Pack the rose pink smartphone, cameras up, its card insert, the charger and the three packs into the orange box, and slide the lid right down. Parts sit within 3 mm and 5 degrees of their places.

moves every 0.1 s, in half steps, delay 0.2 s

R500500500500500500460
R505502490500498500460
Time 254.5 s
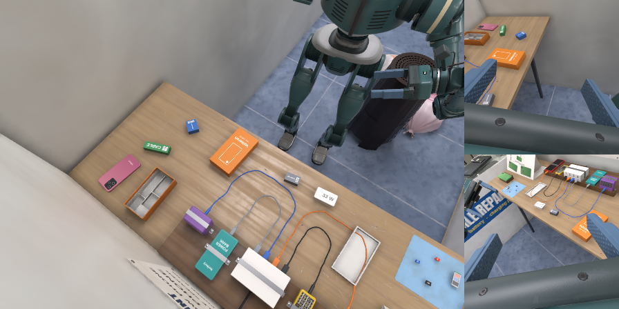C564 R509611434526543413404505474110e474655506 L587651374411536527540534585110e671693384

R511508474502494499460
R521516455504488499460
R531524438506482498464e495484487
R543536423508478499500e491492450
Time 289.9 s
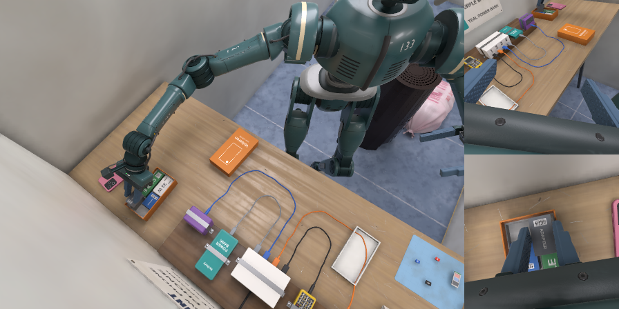C564 R403708308469583454417500556029e460660396 L609651318407536495508534594110e685693356

R496504500
R496500500
hold
hold
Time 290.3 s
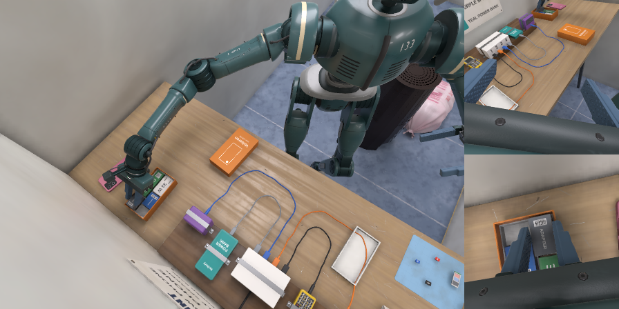C564 R402711307468583454417500556029e461661394 L609651318407536495508534594110e685693356

R500500500500502500511
hold
hold
hold
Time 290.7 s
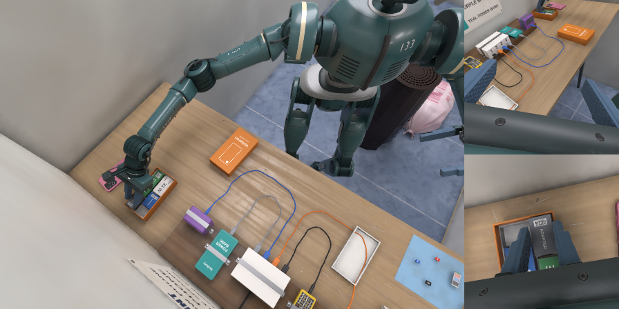C564 R402711307468583454418500557034e461661394 L609651318407536495508534594110e685693356

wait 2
R500482500500500500540 L500488500
R504460499500500500540 L499472498
R514438499500500500540 L499456498
R532426494500500500539 L500446500
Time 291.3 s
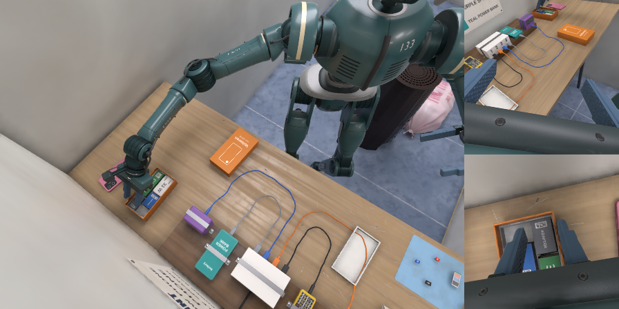C564 R402710307468583455418500557043e461661395 L609650318407536495508534594110e685693355

R566428487 L500444500
R598442481 L500450500
R617468480 L500464500
R627490478499502498500 L500478500
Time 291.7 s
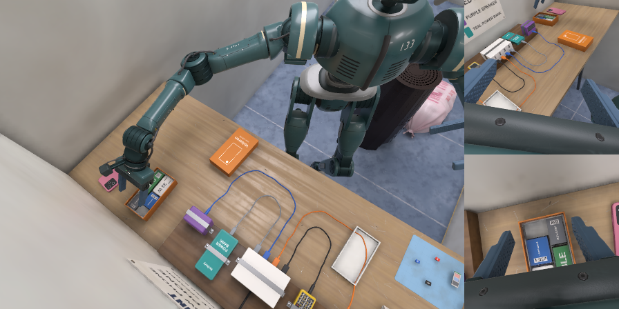C564 R412693305468583454418500557084e459655400 L609638318407536495509534594110e685683346

R630502476 L500490500
R632504474500502500500
R630502475
R630502475
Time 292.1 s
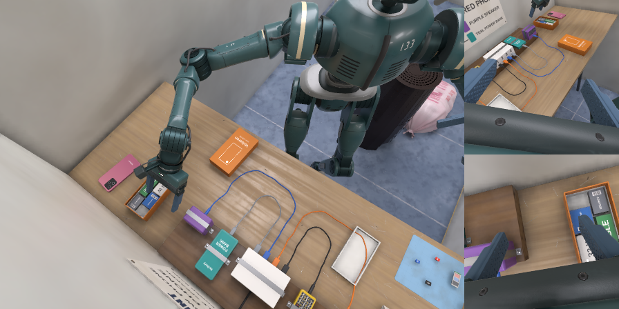C564 R440691300467582454419500558091e459657398 L609634318407536495509534594110e685681345

R628502475499500498500
R628502475500502500500
R628500475
R630500475500502500500
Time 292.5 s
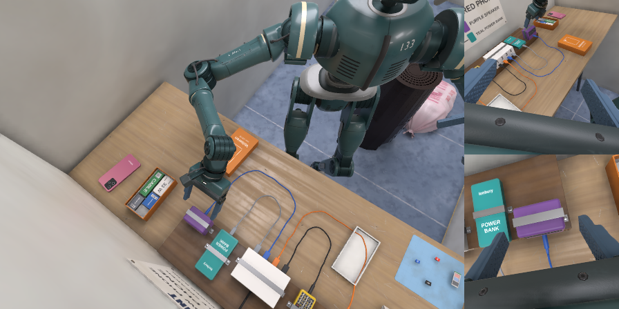C564 R465691295466582454419500559091e462661390 L609634318407536495508534594110e685681345

R628500475
R626500476498500501500
R630500475498500501500e560498423
R630500476500502500500e557466422
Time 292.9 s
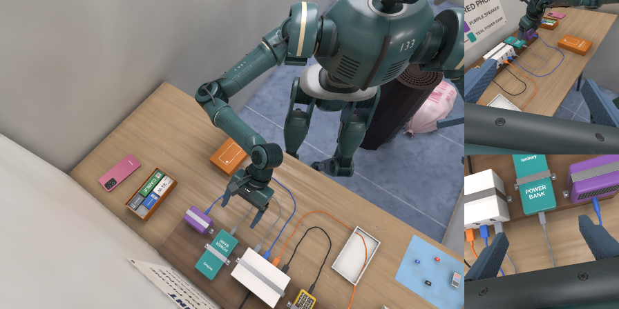C564 R496691288465582454420500561091e476668370 L609634318407536495508534594110e685681345

R629500477e562446422
R628502475500502500500e570448427 L500498500
R628502475e586454429
R629500477e594464439
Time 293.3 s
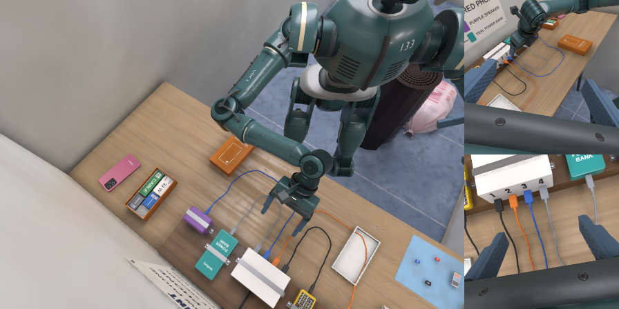C564 R521691283464581454421499561091e486662357 L609634318407536495508534594110e685681345

R629498477500502500500e604472448
R626500476e612482458
R624500477e618486466
R618500477497500499500e616490478
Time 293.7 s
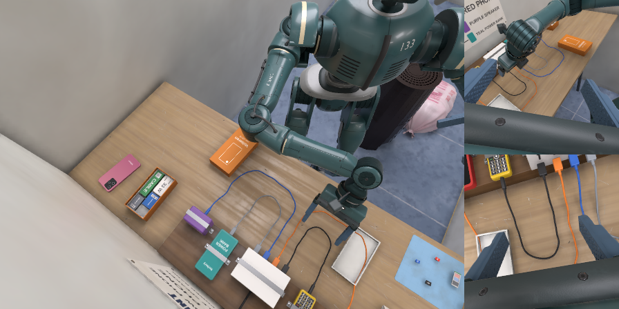C564 R549691277462581454422499563091e507654342 L609634318407536495509534594110e685681345

R600502482e601498490
R578502486
R552506490500500500500
R531506492
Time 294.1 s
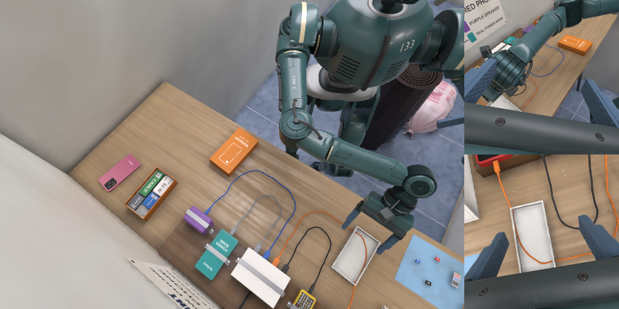C564 R575691272462580454423500564091e532651337 L609634318407536495509534594110e685681345

R514504497
hold
hold
hold
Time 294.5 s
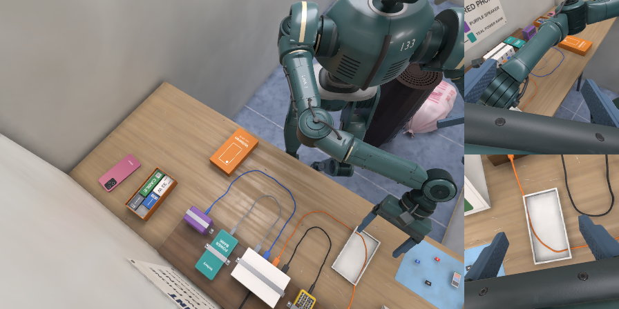C564 R583692271461580454423499564091e542651338 L609634318407536495508534594110e685681345

R496512495
R494528490
R490548485
R486560482
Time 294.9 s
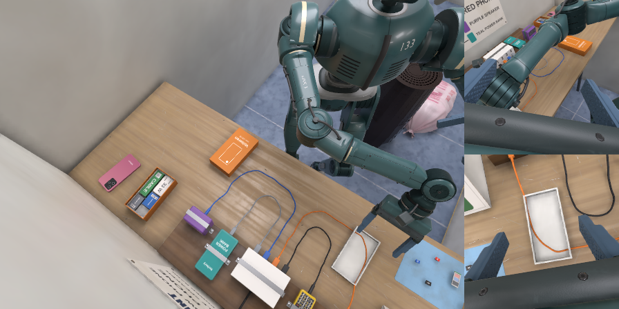C564 R582693271462580454423500564091e541652338 L609634318407536495508534594110e685681345

R483570479
R482572477
R484564481
R488554485499500498500
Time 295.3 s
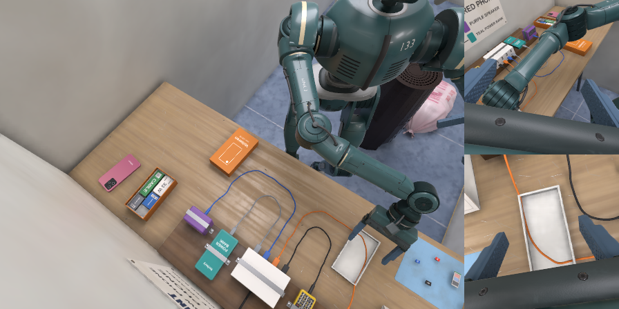C564 R579707266461580454423499564091e543659339 L609634318407536495508534594110e685681345

R494538490
R495524493
hold
hold
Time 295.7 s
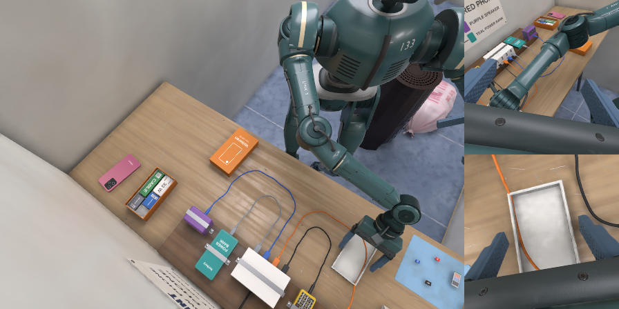C564 R576718263462580454423500564091e544663340 L609634318407536495508534594110e685681345

R500500500
hold
R500500500500500500496
hold
R500500500500502500496
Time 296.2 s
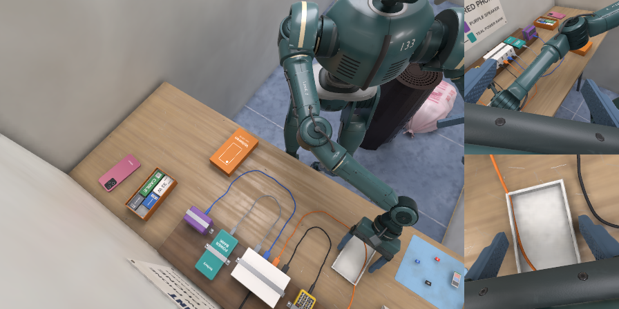C564 R576719263462580454423500564091e544663340 L609634318407536495508534594110e685681345

R500500500500500500496
R500500500500500500496
R500500500500500500496
R500500500500500500496
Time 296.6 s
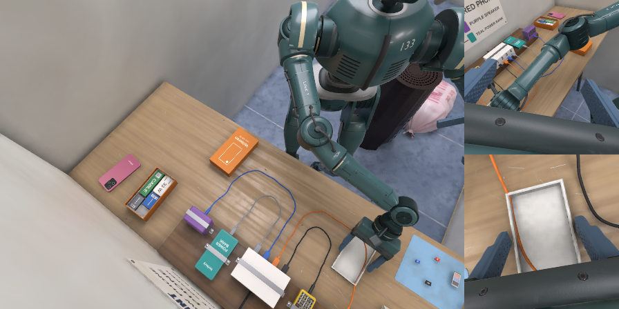C564 R576719263462580454423500564083e544663340 L609634318407536495508534594110e685681345

hold
R500498500500500500496
R500488500
R500474500500500500505
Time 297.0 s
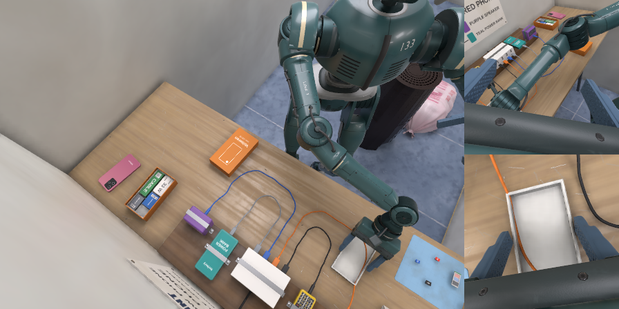C564 R576718263462580454423500564080e544663340 L609634318407536495508534594110e685681345

R500464500
R500460500
R500468500
R499478498
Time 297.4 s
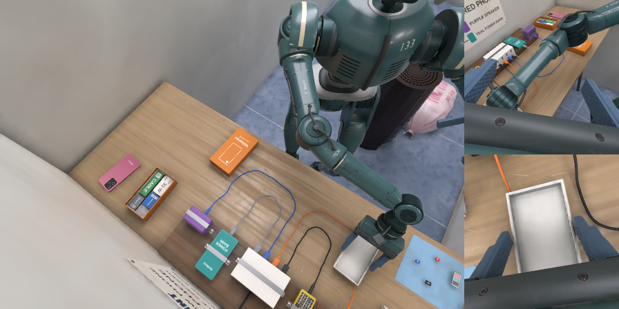C564 R576713263462580454423500564080e543661339 L609634318407536495508534594110e685681345

R500490500
hold
hold
hold
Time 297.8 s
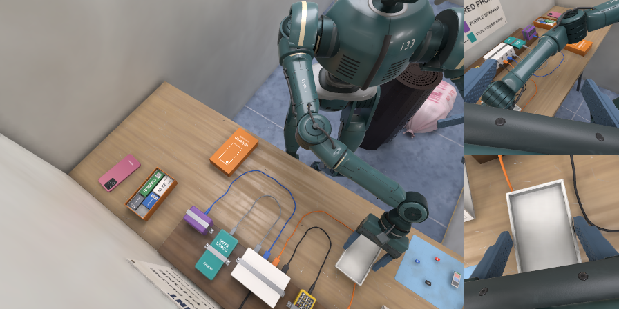C564 R576708263462580454423500564080e542658339 L609634318407536495508534594110e685681345

R498482501
R496462501
R484440504 L500500500
R468426506
R435428515
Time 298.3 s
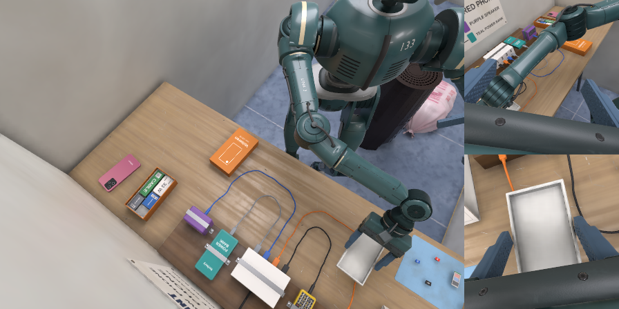C564 R575703263462580454423500564080e541656338 L609634318407536495508534594110e685681345

R404442523501498502500
R384466528
R376488530500498500500
R372498531
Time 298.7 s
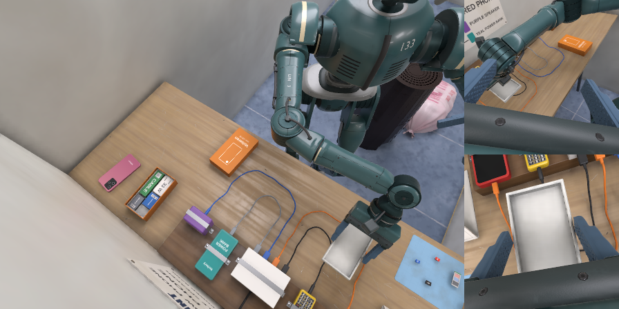C564 R559689267462580453422500563080e524650338 L609634318407536495508534594110e685681345

R371500532
R372500531503498501500
R372500531
R372500531500498500500
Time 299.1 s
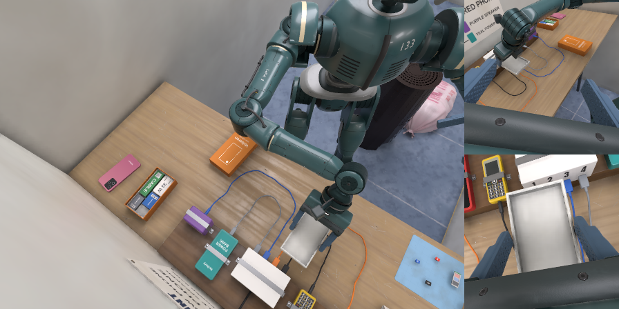C564 R528688275463580453421500562080e492650350 L609634318407536495508534594110e685681345

R372498531500498500500
R372498531500498500500
R374498530500498500500
R374498530
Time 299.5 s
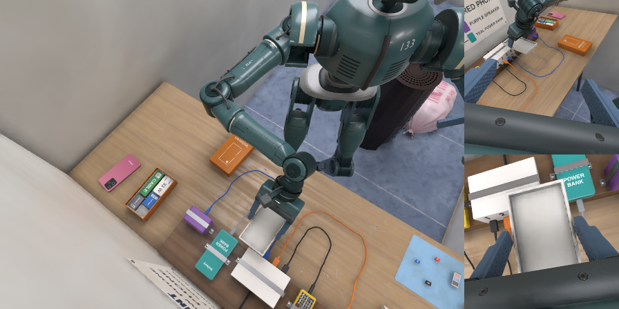C564 R500687282464580452420500560080e473650367 L609634318407536495508534594110e685681345

R376498530500498500500
R374496530
R372498531500498500500
R374498530
